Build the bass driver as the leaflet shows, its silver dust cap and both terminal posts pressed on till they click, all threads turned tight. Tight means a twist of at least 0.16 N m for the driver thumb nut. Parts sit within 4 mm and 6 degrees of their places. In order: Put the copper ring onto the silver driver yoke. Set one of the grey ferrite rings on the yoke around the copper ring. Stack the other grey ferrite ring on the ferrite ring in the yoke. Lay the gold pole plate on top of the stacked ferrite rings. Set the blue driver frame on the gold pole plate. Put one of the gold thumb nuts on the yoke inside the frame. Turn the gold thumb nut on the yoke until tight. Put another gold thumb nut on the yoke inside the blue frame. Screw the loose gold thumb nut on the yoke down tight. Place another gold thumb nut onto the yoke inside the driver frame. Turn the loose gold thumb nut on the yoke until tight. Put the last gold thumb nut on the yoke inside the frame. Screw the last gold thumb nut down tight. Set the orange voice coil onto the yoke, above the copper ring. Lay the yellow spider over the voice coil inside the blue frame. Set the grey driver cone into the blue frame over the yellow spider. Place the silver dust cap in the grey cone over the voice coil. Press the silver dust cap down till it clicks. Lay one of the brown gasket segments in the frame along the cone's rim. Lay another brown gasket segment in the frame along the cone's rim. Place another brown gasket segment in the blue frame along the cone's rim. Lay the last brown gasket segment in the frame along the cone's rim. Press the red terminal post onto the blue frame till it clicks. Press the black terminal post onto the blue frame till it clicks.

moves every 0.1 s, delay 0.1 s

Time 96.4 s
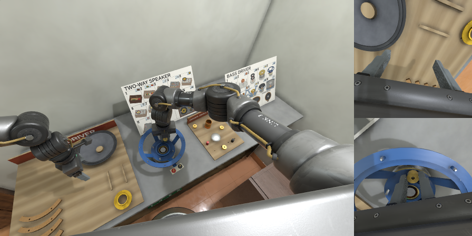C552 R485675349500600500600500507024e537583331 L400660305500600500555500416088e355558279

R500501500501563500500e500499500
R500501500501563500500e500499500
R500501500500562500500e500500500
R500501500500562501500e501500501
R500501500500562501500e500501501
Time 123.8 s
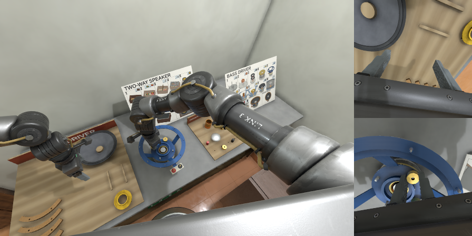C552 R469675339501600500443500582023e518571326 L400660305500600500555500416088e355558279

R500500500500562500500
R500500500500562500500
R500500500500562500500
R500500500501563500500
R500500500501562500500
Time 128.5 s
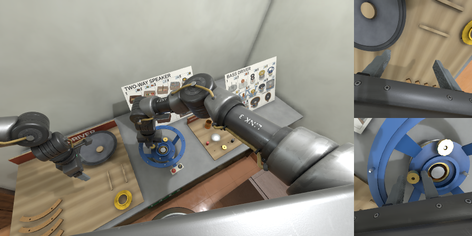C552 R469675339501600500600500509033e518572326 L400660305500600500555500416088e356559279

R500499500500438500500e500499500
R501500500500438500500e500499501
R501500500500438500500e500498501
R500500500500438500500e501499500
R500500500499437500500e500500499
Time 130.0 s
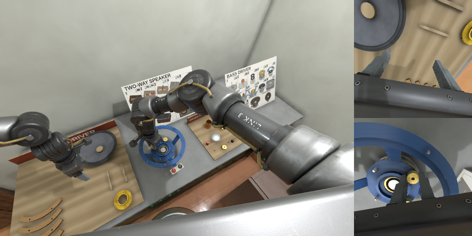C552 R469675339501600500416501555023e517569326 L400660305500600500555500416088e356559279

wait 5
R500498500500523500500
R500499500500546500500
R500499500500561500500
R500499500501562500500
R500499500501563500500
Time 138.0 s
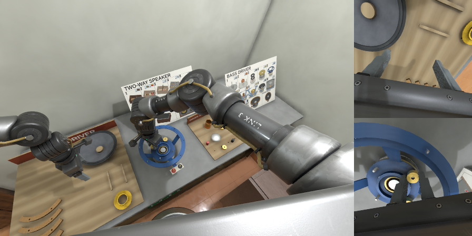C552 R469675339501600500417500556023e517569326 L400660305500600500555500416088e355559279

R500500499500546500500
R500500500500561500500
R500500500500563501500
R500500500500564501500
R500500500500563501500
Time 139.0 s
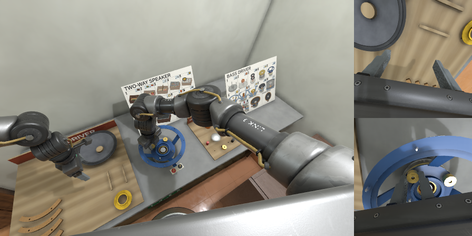C552 R469675339500600500568500573023e522582325 L400660305500600500555500416088e355558279

R500500500500563500500
R500500500500562500500e501505498
R500500500500562500500e500500500
R500500500501562500500e499497501
R501500500501562500500
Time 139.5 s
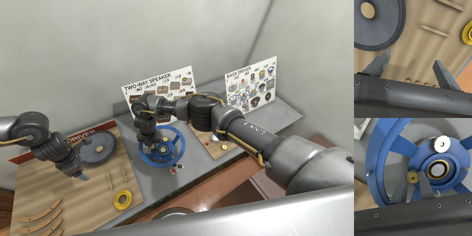C552 R469675339500600500598500479023e523586324 L400660305500600500555500416088e355559279

R501500500500562500500e500501500
R501500500500562500500e499499500
R501500500500563500500
R501500500500562500500e500501500
R501500500500562500500e499499501
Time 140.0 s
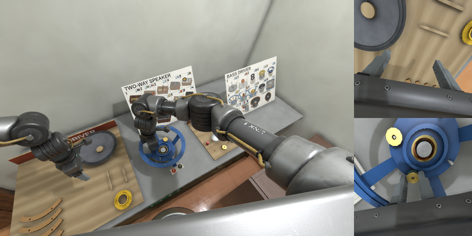C552 R469675339500600500531500405023e523586324 L400660305500600500555500416088e356559279

R501500500500562500500
R501500500500562500500e500501500
R501500500500563500500e499498501
R501500500500562500500
R501500500500560500510
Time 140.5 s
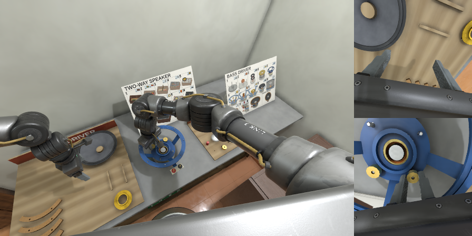C552 R469675339500600500435500424023e523586324 L400660305500600500555500416088e356559279

R501500500500543500500
R501500499500523500500
R500500499500508500500
hold
hold
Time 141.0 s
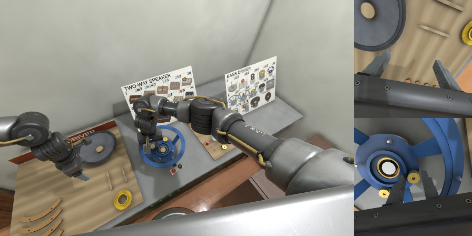C552 R469675339500600500403500476033e524589323 L400660305500600500555500416088e355559279

hold
hold
hold
hold
R500500500500480500500
R500500500500460500500
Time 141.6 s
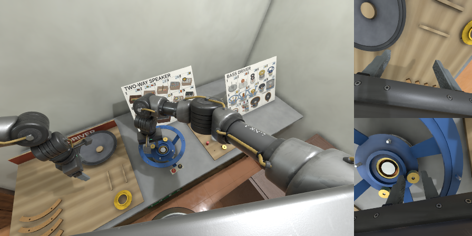C552 R469675339500600500403500475033e524589323 L400660305500600500555500416088e355559279

R500499500500446500500e497487505
R500499499500446500500
R500499500500445500500
R500500500500445500500
R500500500500445500500
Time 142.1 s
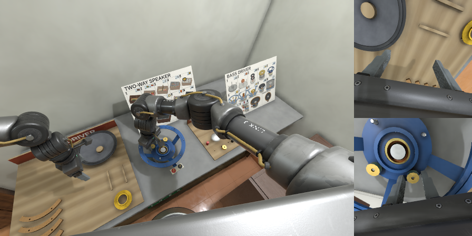C552 R469675339500600500457500410033e523584324 L400660305500600500555500416088e356559279

R501499500500446500500
R501499500500446500500e496485504
R501499500500449500467
R500500500500463500500
R500500499500479500500
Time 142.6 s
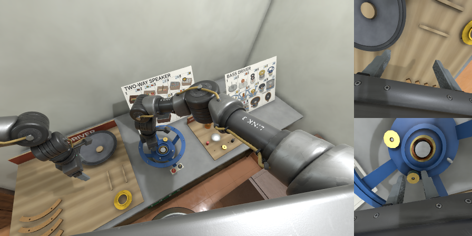C552 R469675339500600500542500409031e521578326 L400660305500600500555500416088e356559279

hold
R500500499500498500500
hold
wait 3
R500500499500522500500
R500500499500545500500
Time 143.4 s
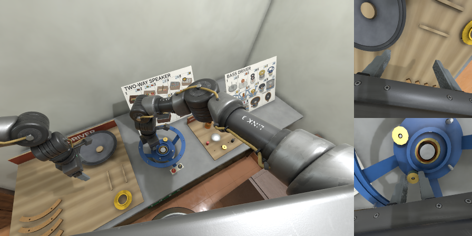C552 R469675339500600500552500415023e521577326 L400660305500600500555500416088e355559279

R500500499500560500500
R500500500500562500500
R500500500500562501500
R500500500500561501500e503511498
R500501500500561500500
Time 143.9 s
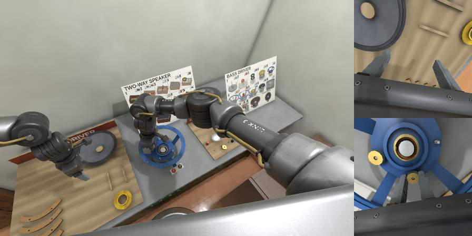C552 R469675339501600500469500405023e522583324 L400660305500600500555500416088e355559279

R500501500500558500500
R500501500500539500500
R500501500500519500500
hold
hold
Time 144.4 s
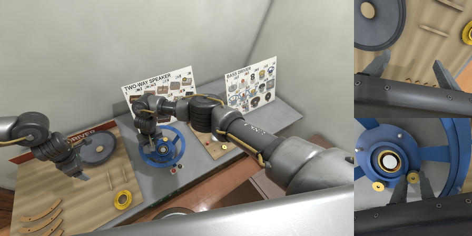C552 R469675339500600500413500451024e523587323 L400660305500600500555500416088e355559279

R500500500
R500500500500500500510
R500499500500500500509e500496502
hold
hold
R501499500
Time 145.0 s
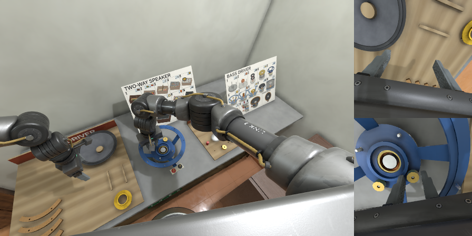C552 R469675339500600500413500451033e523586324 L400660305500600500555500416088e356559279

R501490500e502493504
R502479500500499500503e505482510
R506465501501496500500e510466518
R512458500500491500500e516459521
R520465501500485500500e521460521
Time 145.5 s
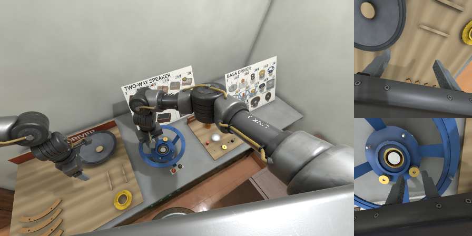C552 R470666339500600501414501448036e525580327 L400660305500600500555500416088e356559279

R525479500499481500500e523470517
R528492500499479500500e523477514
R527496501499479500500e522478512
R527498501500480500500e522483510
R527498501500479500500
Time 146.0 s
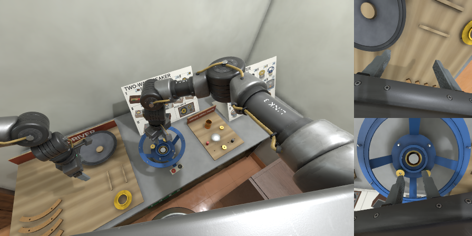C552 R482658339500600500435500424036e535565335 L400660305500600500555500416088e355558279

R527498501500479500500
R527499501499479500500
R527498501499480500500
R526498501500480500500
R527499501500479500500
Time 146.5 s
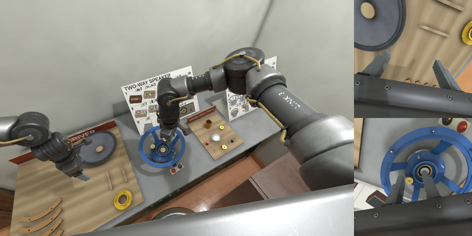C552 R495657340500600500464500407036e547561339 L400660305500600500555500416088e355559279

R527500501500479500500
R527500501500479500500
R527501501500480500500
R528502501500480499500
R527503501500480500500
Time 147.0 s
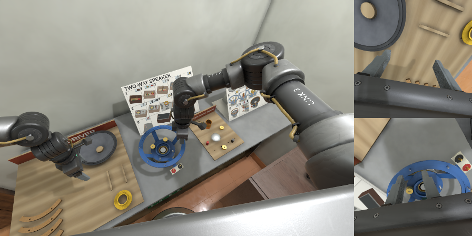C552 R508657340500600500499500400036e559558340 L400660305500600500555500416088e355559279

R526504501500479500500
R527504501500479500500
R527505501500479500500
R527506501500479500500
R527507501500479500500
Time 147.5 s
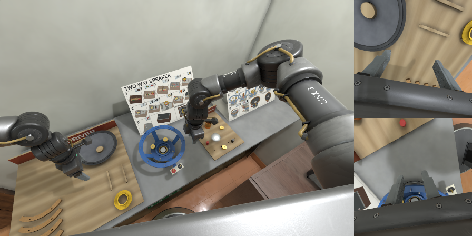C552 R521659341500600500533500406036e571557340 L400660305500600500555500416088e355559279

R527507501500480500500
R527508501500480500500
R526509501500479500500
R527510501500479500500
R527511501500479500500
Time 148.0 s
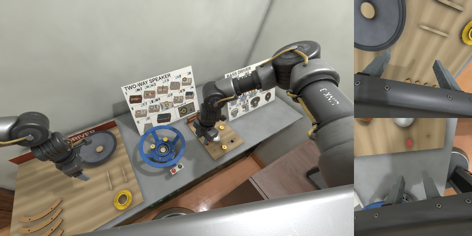C552 R533663341500600500563500423036e581557339 L400660305500600500555500416088e355559279

R527511500500480500500e525510493
R526512500500480500500
R527512501500479500500
R527512501500479500500e522508492
R528512501500479500500e524511490
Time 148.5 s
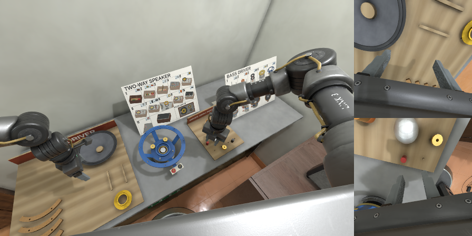C552 R546669341500600500586500449036e592560336 L400660305500600500555500416088e355559279

R527512501500479500500e523510490
R527511501500479500500e520506491
R526512501500479500500e520508490
R526511501501480500500e521508489
R523511501501482500500e518507490
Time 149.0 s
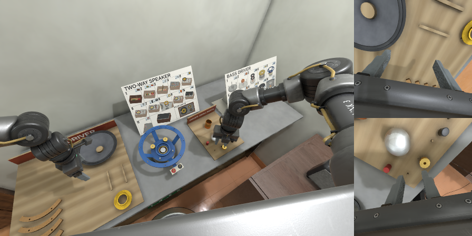C552 R559675342500600500598500481036e603564331 L400660305500600500555500416088e355559279

R519508500500486500500e512504493
R514505501500490500500e509501495
R507503500500494500500e504500498
Re501502499
hold
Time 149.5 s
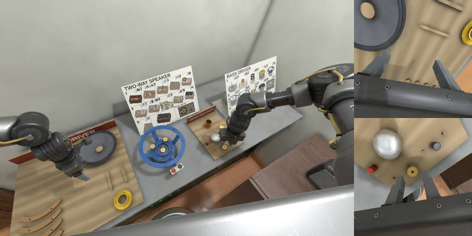C552 R566678342500600500600500500036e609566328 L400660305500600500555500416088e355559279

hold
R500500500
R500504500500501500500
R500512501500502500500
R499518501
R500519501
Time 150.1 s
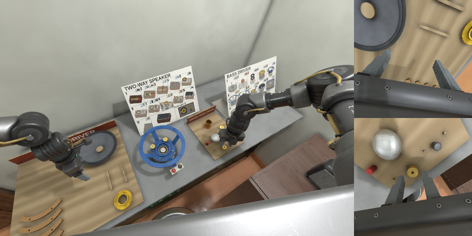C552 R566680342500600500600500499036e608568328 L400660305500600500555500416088e355559279

R500515500
R500508500
R500503499500500500464
hold
R500501500
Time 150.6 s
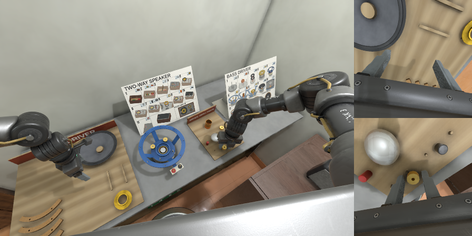C552 R566686342500600500600500498036e606572327 L400660305500600500555500416088e355559279

hold
hold
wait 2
R499490500
R497478500500499500500
R487464499500495500500
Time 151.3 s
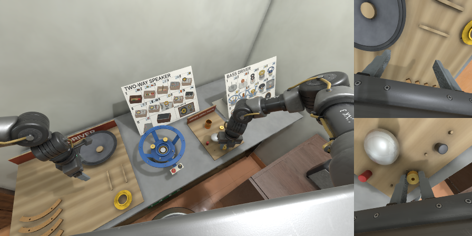C552 R566685342500600500600500498023e607572327 L400660305500600500555500416088e355559279

R476457496500490500500
R462458495500484500500e479472515
R454464494500481500500e467476518
R450470494500479499500e459479519
R449472493500478500500e455481517
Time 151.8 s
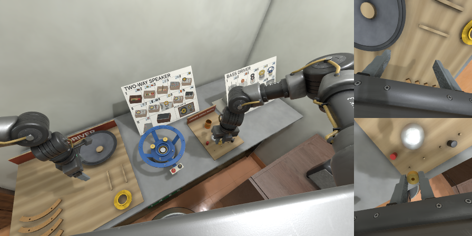C552 R553667341500600500599500517023e601560332 L400660305500600500555500416088e355559279

R450477493499478500500e455486514
R450481493499479500500e455487512
R449486494500479500500
R450491493500479500500
R449495493500478500500
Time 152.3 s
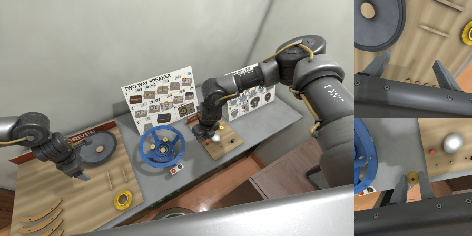C552 R529657338500600500586500550023e579553339 L400661305500600500555500416088e355559279

R449499493500479500500
R449503493500479500500
R451508494500479500500
R458521494500482500500
R466532496500486501500
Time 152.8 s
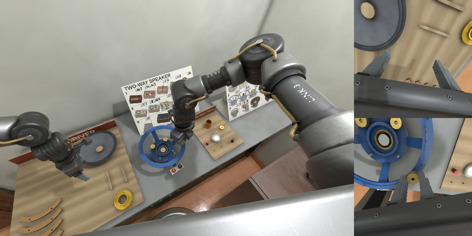C552 R504657335501600500563500578023e555554340 L400660305500600500555500416088e355559279

R480534497500491501500e474524493
R492527499
R499515500
R501506500
hold
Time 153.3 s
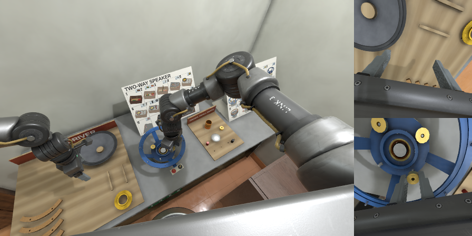C552 R495670333500600500551500586023e544564337 L400661305500600500555500416088e356559279

hold
hold
R500500500
R500501500
R500503499
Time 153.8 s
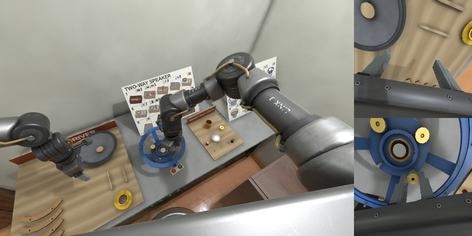C552 R495671334500600500552500586023e544564337 L400661305500600500555500416088e356559279

R500505499
R500506500
R500507500
R501509500
R501511499
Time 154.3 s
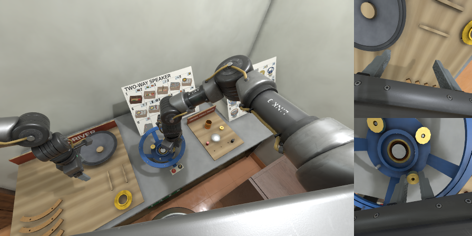C552 R495673334500600500552500586023e543566337 L400661305500600500555500416088e356559279

R500509500
hold
hold
R500500501501521500500
R500501501501542500500
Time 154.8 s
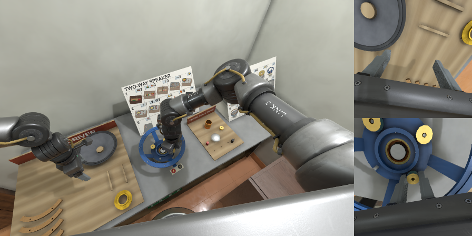C552 R495676334500600500553500585023e543568337 L400661305500600500555500416088e356559279

R500501501501556500500
R500501501501557500500
R500501501501557500500e507513499
R500501501500557500500
R500501501500557500500
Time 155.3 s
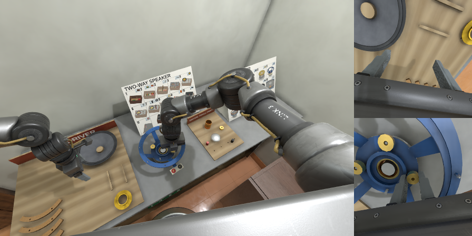C552 R495675334500600500599500512023e547574336 L400660305500600500555500416088e355559279

R500501501501558500500
R500501501501558500500
R501501501501558500500e505511497
R501501501500558500500e502504499
R501501501500557500500e501502499
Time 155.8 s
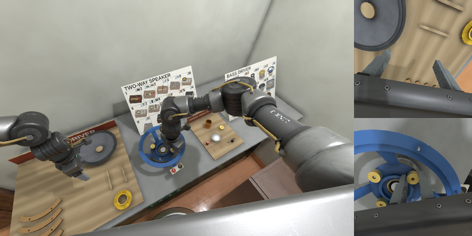C552 R495675333500600500567500426023e550581335 L400660305500600500555500416088e355559279

R501501500501557500500e500500500
R500501500501557500500e500502499
R500500500500558500500e499500500
R500500500500558500500e500501500
R500500500500557500500e499500500
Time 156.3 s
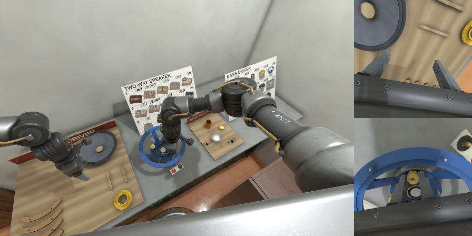C552 R495675333500600500478500402023e550581334 L400660305500600500555500416088e355559279

R500500500501557500500
R500500500501558500500e502508497
R500500500500555500510e500503499
R500500500500539500500
R500500500500521500500
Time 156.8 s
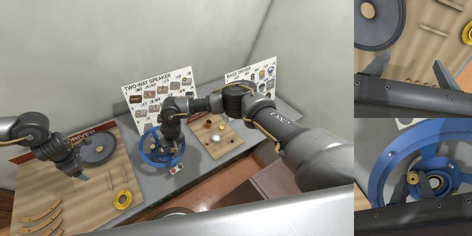C552 R495675333500600500409500458032e550583334 L400660305500600500555500416088e355559279

R500500500500508500500
hold
hold
hold
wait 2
R500500500500477500500e497491503
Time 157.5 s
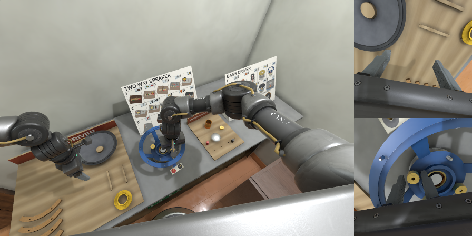C552 R495675333500600500405500469033e551583334 L400660305500600500555500416088e356559279

R500500500500455500500
R500499500500441500500
R500500500500440500500e494484504
R500500500500439500500
R500500500500439500500
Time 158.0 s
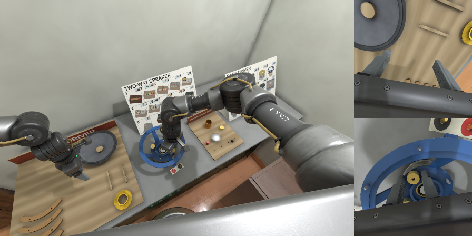C552 R495675334500600500453500412033e549578335 L400660305500600500555500416088e355559279

R500499500500439500500e491482503
R500499500500439500500
R500499500500440500500
R500500500499440500500
R500500500499439500500e492491500
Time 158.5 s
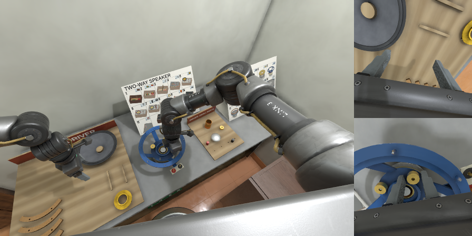C552 R495675334500600500550500413033e545570337 L400660305500600500555500416088e356559279

R500500500500439500500e495493500
R500499500500439500500e498497500
R501500500500439500500e499501500
R500500500500440500500e499499500
R500500500500439500500e500500500
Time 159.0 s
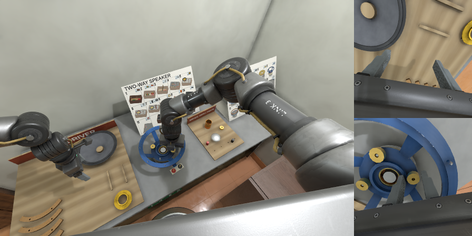C552 R495675334501600500600499496033e542567337 L400660305500600500555500416088e356559279

R500499500500439500500e499498500
R500500499500439500500e500500500
R501500500500439500500e499501500
R500500499499439500500e501501500
R500499500499440500500e500502500
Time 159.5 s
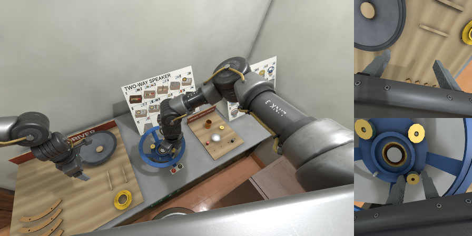C552 R495675334501600500556499583033e542567337 L400660305500600500555500416088e356559279

R500500500500440500500e501501500
R501500500500439500500e499500500
R501500500500439500500e500501500
R500499500500439500500e498499500
R500500500500440500500e499500500
